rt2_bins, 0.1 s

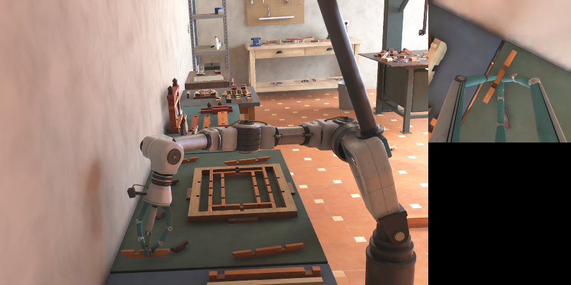R 796 236 40, 26 18 -95, -2 -98 -19, 6, tips 0 -13 198, 4 6 197, -5 6 197. Base. Camera 548 1380 710, 3 -96 -29, -100 -1 -6

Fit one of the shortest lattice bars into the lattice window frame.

0 119 116 134 127 128 129 232 128 128 128 128 128 128 128 128 128 128 128 128
